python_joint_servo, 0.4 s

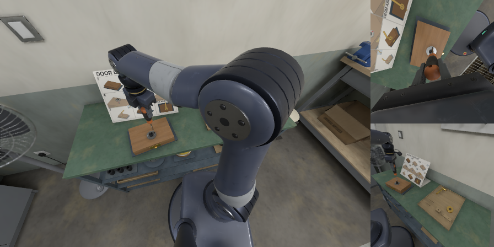R joints -50 23 74 0 83 -101, 341 343 1035, 0 0 -100, -48 -87 0, 31. Torso joints 428. Camera 12 159 1442, 57 3 -82, 6 -100 0
arm.servo_j([-0.881, 0.396, 1.300, 0.003, 1.445, -1.755])
arm.gripper.move(0.031)
torso.move(0.428)

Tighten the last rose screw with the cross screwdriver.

arm.servo_j([-0.881, 0.399, 1.319, 0.001, 1.423, -1.334])
arm.gripper.move(0.022)
